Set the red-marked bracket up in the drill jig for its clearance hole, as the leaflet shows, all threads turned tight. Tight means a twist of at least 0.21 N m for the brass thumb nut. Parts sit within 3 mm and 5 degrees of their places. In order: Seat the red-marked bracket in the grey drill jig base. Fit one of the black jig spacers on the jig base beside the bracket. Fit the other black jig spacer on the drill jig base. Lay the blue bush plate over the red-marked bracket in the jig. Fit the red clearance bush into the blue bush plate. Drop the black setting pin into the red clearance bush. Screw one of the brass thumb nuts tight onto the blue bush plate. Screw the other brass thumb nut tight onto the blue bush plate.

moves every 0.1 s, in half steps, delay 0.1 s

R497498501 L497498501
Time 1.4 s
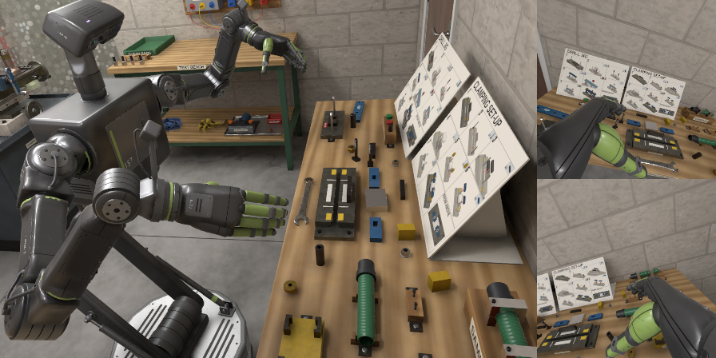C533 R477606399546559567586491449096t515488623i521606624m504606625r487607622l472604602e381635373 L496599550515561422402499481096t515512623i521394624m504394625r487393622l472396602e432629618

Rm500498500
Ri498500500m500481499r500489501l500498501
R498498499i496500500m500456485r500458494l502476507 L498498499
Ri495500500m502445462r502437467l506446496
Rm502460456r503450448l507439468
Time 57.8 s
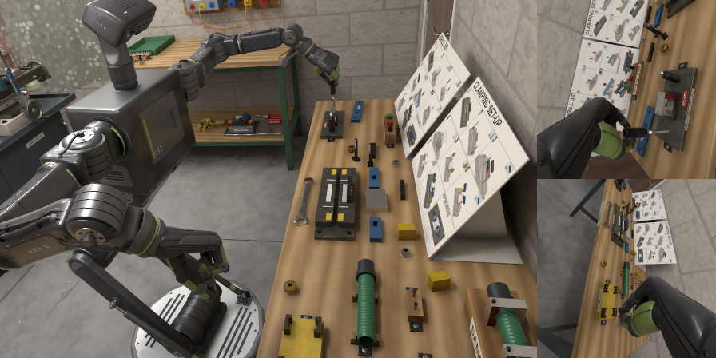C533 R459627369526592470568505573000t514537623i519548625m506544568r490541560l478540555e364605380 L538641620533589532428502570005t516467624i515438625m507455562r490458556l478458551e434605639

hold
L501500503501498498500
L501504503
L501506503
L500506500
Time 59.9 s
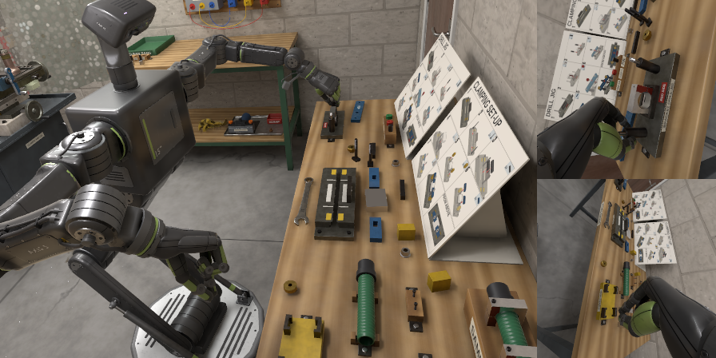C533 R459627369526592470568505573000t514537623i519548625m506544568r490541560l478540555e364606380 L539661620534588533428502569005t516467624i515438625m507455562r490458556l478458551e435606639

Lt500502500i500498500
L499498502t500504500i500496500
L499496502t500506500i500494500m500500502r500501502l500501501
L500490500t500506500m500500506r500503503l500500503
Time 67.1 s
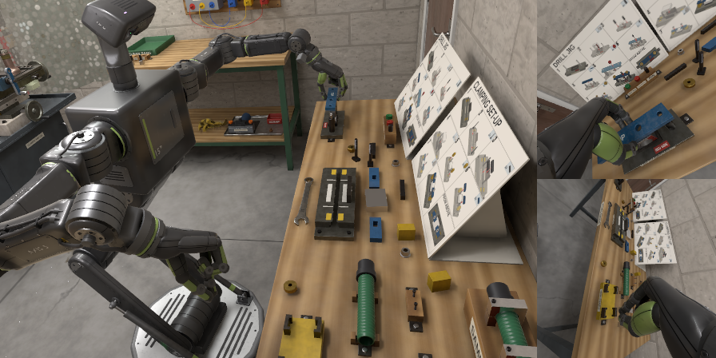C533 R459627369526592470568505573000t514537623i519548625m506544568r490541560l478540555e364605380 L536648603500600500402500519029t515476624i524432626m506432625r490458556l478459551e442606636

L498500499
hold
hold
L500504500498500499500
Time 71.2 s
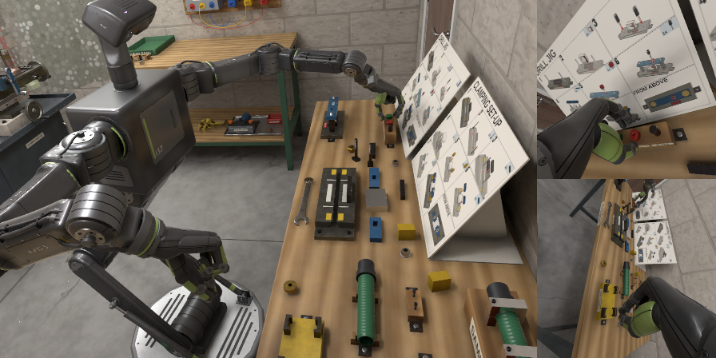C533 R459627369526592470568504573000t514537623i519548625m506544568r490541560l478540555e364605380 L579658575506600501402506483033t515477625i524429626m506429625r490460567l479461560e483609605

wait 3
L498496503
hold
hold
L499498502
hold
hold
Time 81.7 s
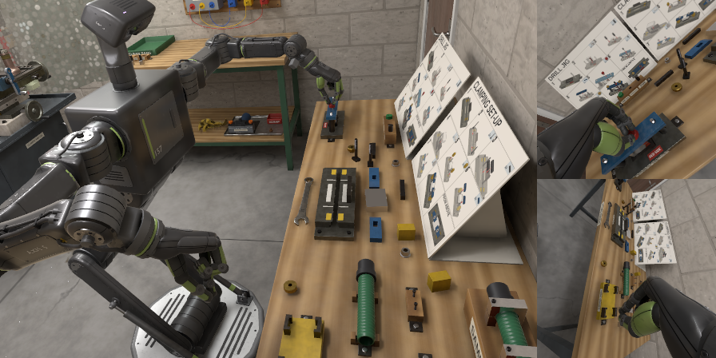C533 R458627369526592470568504573000t514537623i519548625m506544568r490541560l478540555e364605380 L534649598508600498405508530003t515463625i524444625m507445624r490460566l479461560e439605637

hold
Lt501500500m500496502
L499518502
L497522501m500496503
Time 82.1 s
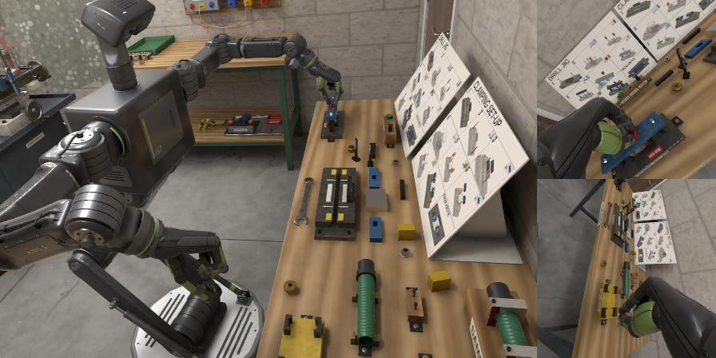C533 R458627369526592470568504573000t514537623i519548625m506544568r490541560l478540555e364605380 L534649598508600498405508530003t515463625i524444625m506445624r490460566l479461560e439605637

L497526501i499499500m500495503
L498526499
Lt501500499
Li500499500m501494503
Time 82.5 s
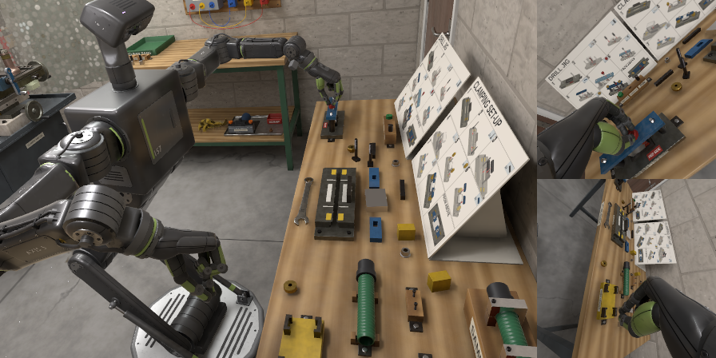C533 R458627369527592470568504573000t514537623i519548625m506544568r490541560l478540555e364605380 L534650598509600498405509530003t515463625i523444625m506446624r490460566l479461560e439605638

Lm501493504
L499524502t501500500i501499500
L499522502t501494498i500502499m500499501r500500499l500500499
L500514500t502484494i499507497m500505498r500500497l500500497
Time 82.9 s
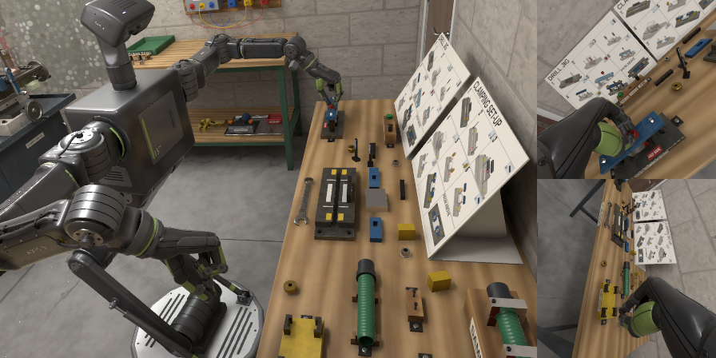C533 R458627369526592470568504573000t514537623i519548625m506544568r490541560l478540555e364605380 L534650598509600498405509530003t515462624i523443625m506446624r490460566l479461560e439605638

L501504498t503475489i498512495m499510495l501500497
L503492499t503476489i498513495r500500497
L503480499i497513495r500500497l501499498
Ri500502500 L503472499t503483492i497511496m500504498r500500497l501500498
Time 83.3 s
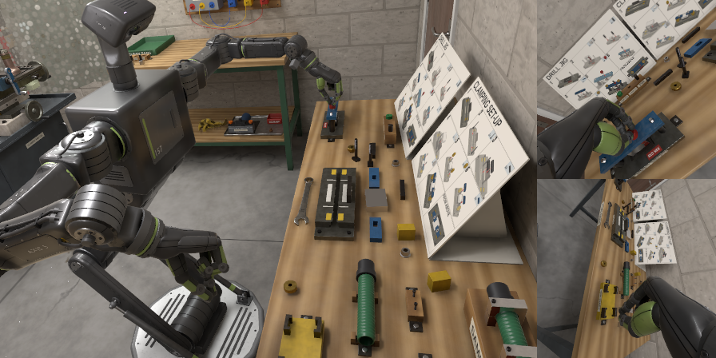C533 R459627369526592470568505573000t514537623i519548625m506544568r490541560l478540555e364605380 L535648598507600498405507530000t516453621i524447624m505450622r490460562l479461556e439605637

L500470500499500497500t499510504i500496502m501494504r500500502l500500502
L498480499l500501504
Lm501495502
Li500499500r500500502
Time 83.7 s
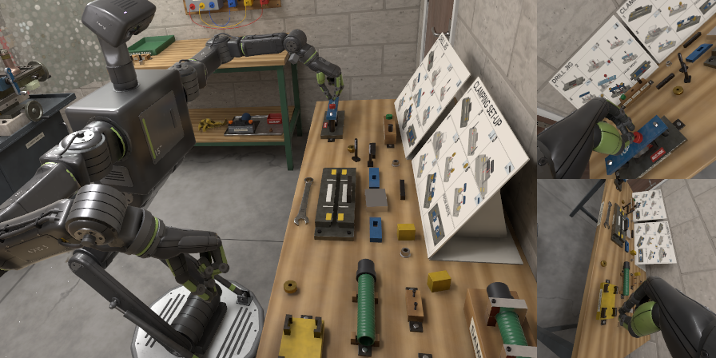C533 R459627369526592470568504573000t514537623i519548625m506544568r490541560l478540555e364605380 L535645598508600498405508530001t515461624i524444625m506445625r490460564l479461558e439605637

L500498500
Lt501500500
Lt514494499i502486503m500494503r500500502
Lt537480491i504457500m501474506r499500516l500501504
Lt547464476i504432485m500435499r496474548l496492529
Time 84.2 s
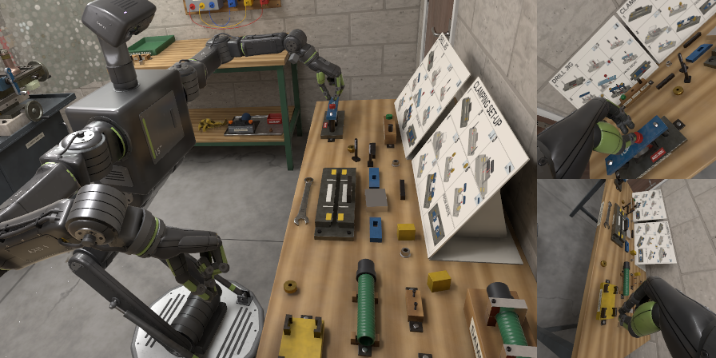C533 R459627369526592470568505573000t514537623i519548625m506544568r490541560l478540555e364605380 L535644598508600498405508530007t523460624i525435627m507440627r491461567l479461560e439605637

Lt534453462i502434472m498424485r492423547l487459544
Lt505451458i499458475m497435472r493402516l480422523
Lt492467470r496426487l484426496
Lt492486488i499494494m499491492l494465489
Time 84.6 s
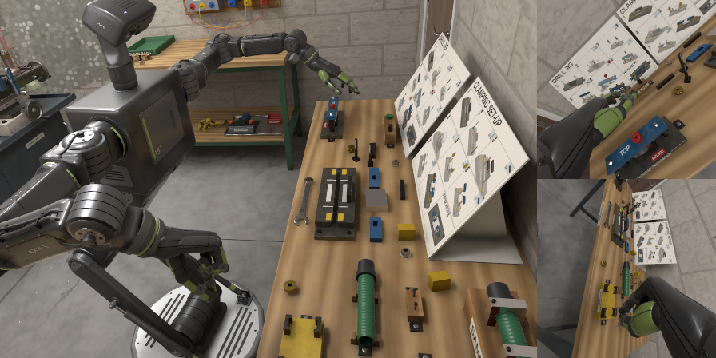C533 R459627369526592470568505573000t514537623i519548625m506544568r490541560l478540555e364605380 L535644598508600498405508530031t565404580i527362602m505355611r483376614l461403603e439605637

Lt500501501i496508508m499508506r500491492l499491492
Lt499514510i491537524m499545521r501518511l500504503
Lt489528514i491570527m500588503r504571513l507539512
Lt475539509i495578514m502590465r507595480l516573493
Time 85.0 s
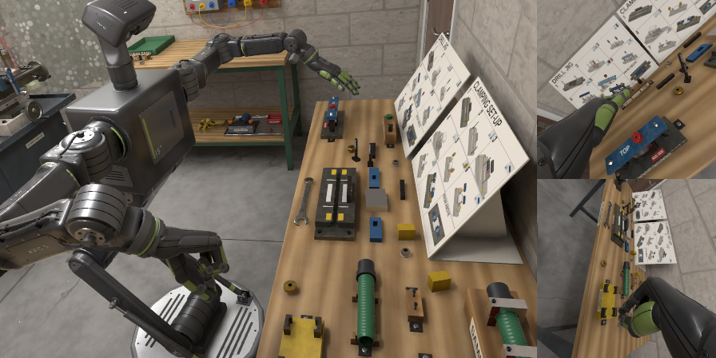C533 R459627369526592470568505573000t514537623i519548625m506544568r490541560l478540555e364605380 L535644598508600498405508530010t561406582i520382618m504380623r483372611l460386594e439605637

Lt464542495i500557500m502556449r506573453l516568466
Lt468543493i501526497m502517464r504529454l519532458
Lt471542491i500509498r501504478l506504476
Lt473542490i499506499m500501497r500500492l500500492
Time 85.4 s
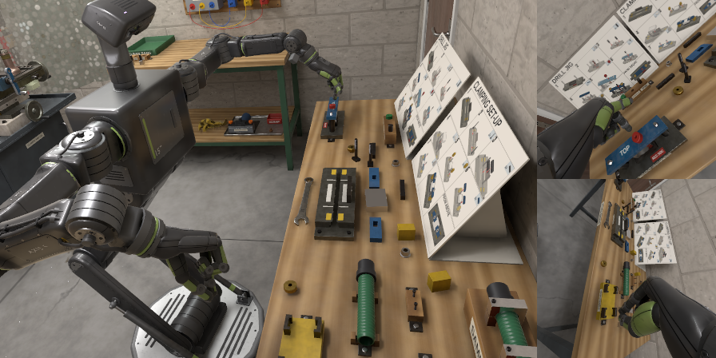C533 R459627369526592470568505573000t514537623i519548625m506544568r490541560l478540555e364605380 L535644598508600498405508530000t551413591i516441627m506456576r490460571l478461565e439605637

L500500500t475540491i499506499m500500499l500500497
L501512503499498502500t476541490i498507498
L501524503t485545484i498505499
L501526503t488534494i499505498
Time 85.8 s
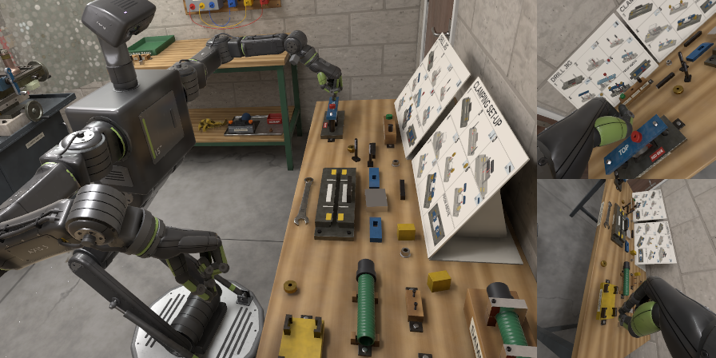C533 R459627369526592470568505573000t514537623i519548625m506544568r490541560l478540555e364605380 L535646598507600498405508529000t533436584i516446626m506456575r490460566l478461560e439605637

L501522503t494512500i499505498
L500516500t498502498i498503499
L498518499t499501499i498499500
L497524501
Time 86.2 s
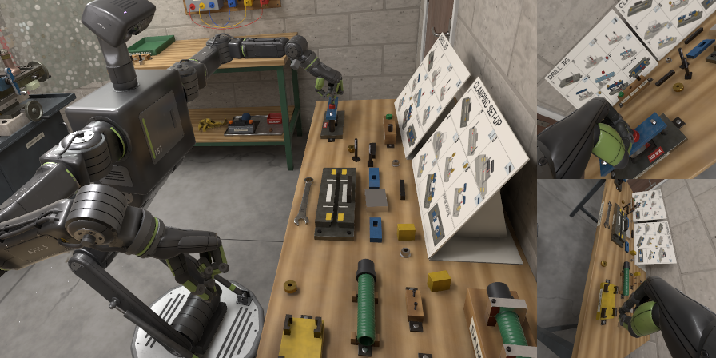C533 R459627369526592470568504573000t514537623i519548625m506544568r490541560l478540555e364605380 L535650598508600497405509529000t524456580i517452625m506456575r490460566l478461560e439605637

L498530503t499501499i498500500
L497530505t499500499i499499500
L496528507t499500499i499500500
L496514507t499500500i499502499
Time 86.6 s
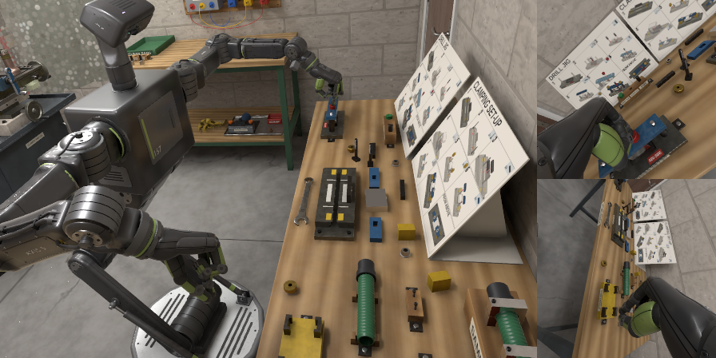C533 R458627369527592470568504573000t514537623i519548625m506544568r490541560l478540555e364605380 L536650597510599497405510529000t523456580i517451625m506456575r490460566l478461560e439605637

L497502505t499500500i500502499
L498494503i500502499
L498488503i499500500
L499486502t499500500i500500501
